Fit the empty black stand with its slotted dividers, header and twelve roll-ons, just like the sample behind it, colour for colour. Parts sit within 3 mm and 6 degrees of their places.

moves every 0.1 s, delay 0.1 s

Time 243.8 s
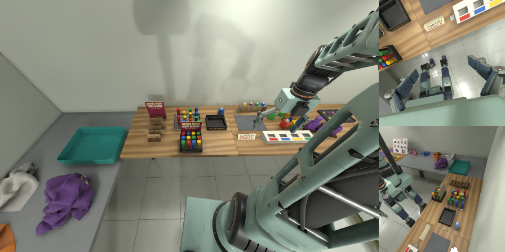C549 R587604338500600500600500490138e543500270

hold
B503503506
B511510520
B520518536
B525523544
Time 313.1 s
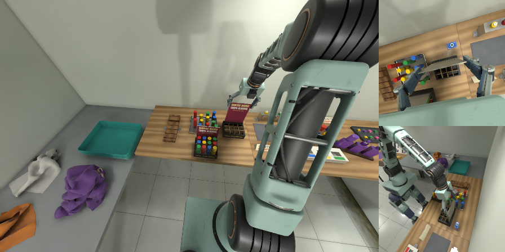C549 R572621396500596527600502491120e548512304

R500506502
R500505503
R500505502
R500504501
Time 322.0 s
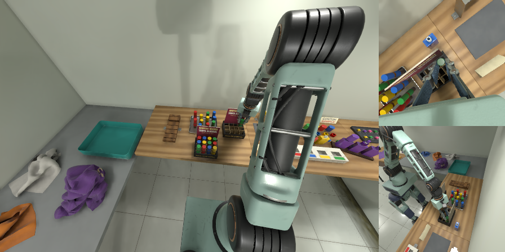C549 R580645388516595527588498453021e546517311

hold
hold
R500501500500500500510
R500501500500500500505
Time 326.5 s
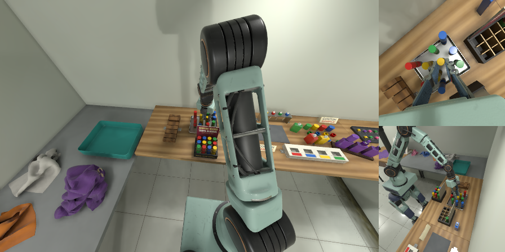C549 R526646396514595528590500455021e516520312

R500468499
R500458499
R504457498500501500500
R510463496500503500500
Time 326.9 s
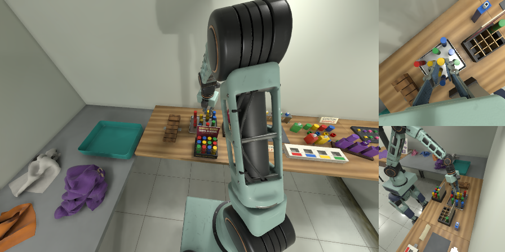C549 R527629396514595528589500455021e519513304

R520475492500505500500
R531486488500506500500
R541494484500507499500
R549498482501509499500
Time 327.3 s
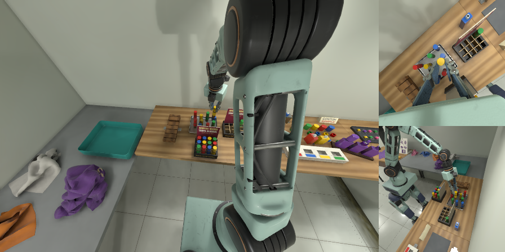C549 R539622391517595527585500448021e524509298

R552500481501510499500
R551501481501509499500
R545505487501508499500
R539512494500506499500
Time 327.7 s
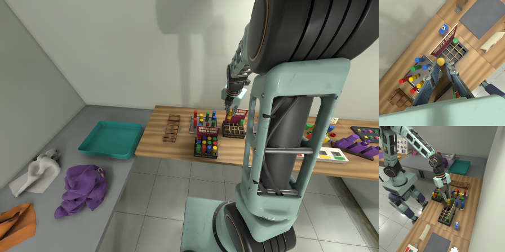C549 R558622384520594527578501438021e529507295

R530520505500504499500
R521525512500502499500
R513522512
R508515508
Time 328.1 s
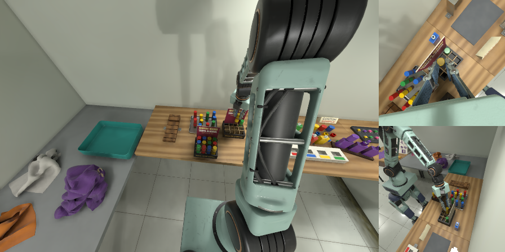C549 R570631387522594525575500434021e532511302

R504507505
hold
R500500500
hold
hold
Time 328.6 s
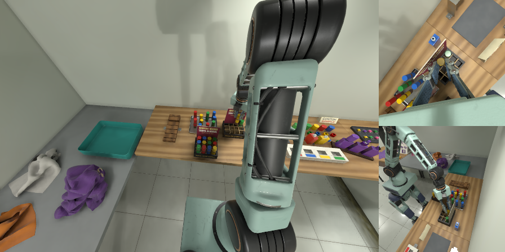C549 R572634389523594526575500434021e533513306

R500503500
R501506499
R501507499
R500507500
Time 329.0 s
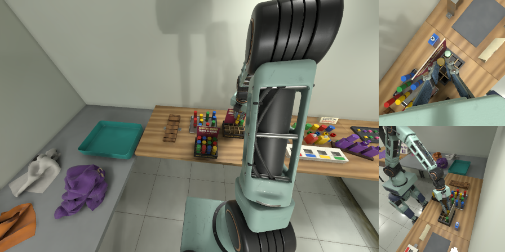C549 R572636388523594526575500434021e533514307

R500510500
R500513500
R500514500
R500513500
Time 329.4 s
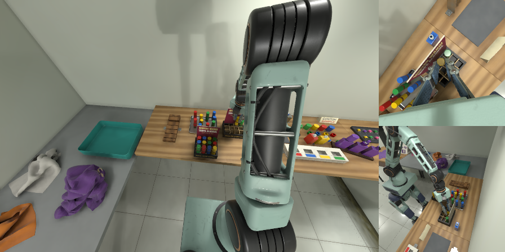C549 R572640388523594525575500434021e533515309

R500512500
R500511500
R500507500
R500504500
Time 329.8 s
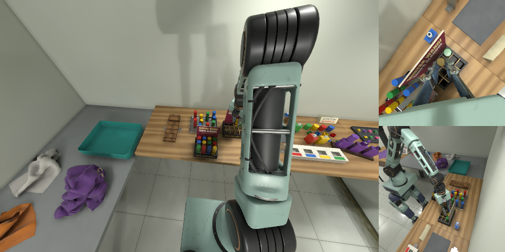C549 R572646388523594526575500434021e533518313

hold
R500501500
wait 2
R499501500500500500510
R499501500500500500505
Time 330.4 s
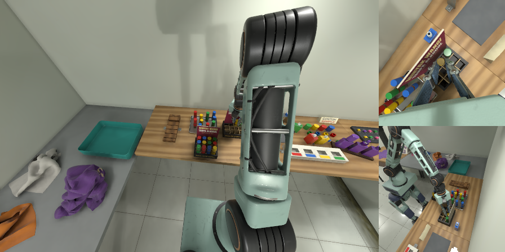C549 R572646389523594526575500434021e533518313

R500501500
hold
R499495499
R497488497
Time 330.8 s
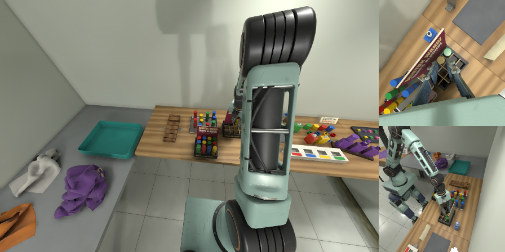C549 R572646388523594526575500434026e533518313

R493482495
R488481496500498500500
R479485500499495500505
R468491505499491501500
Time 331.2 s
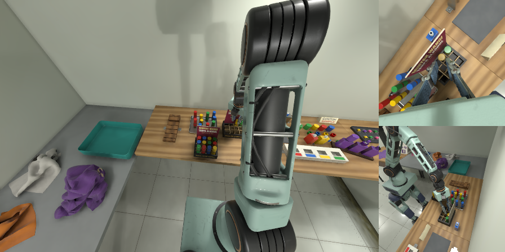C549 R569640387522594526576500435026e532514308

R458496509498487501500
R451498511498484501500
R452500512499484501500
R457502511499487501500
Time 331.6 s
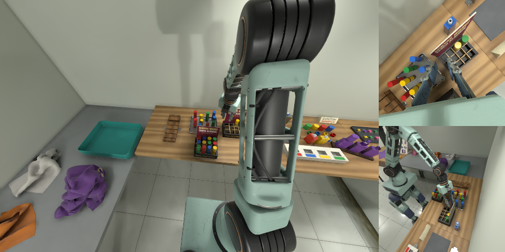C549 R549637390516595528588500452031e528513306

R468504509499491501500
R480506507500495501500
R491505504
R497502501500499500500
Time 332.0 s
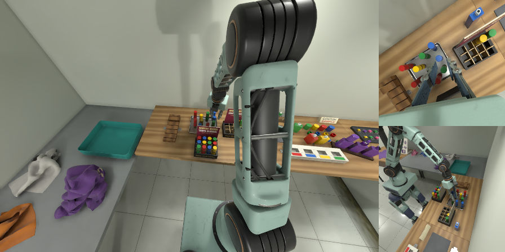C549 R538638393512595528593500463031e526514307

hold
hold
hold
R501507503
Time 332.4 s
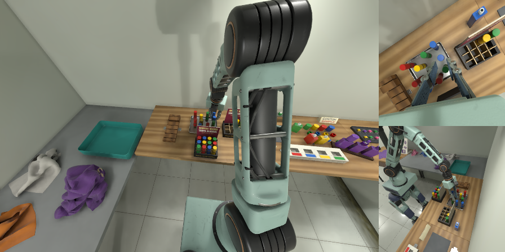C549 R537639394512595528593500464031e525515308

R502514506
R503518507
R502516505
R501510503
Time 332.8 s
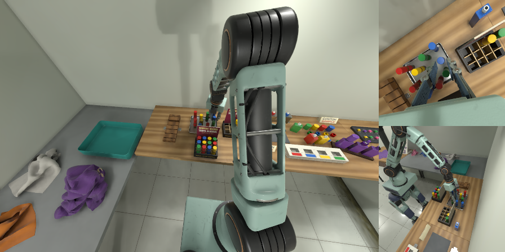C549 R538645396511595528593500463031e525518313

R501506502
hold
hold
R500500500501500500484
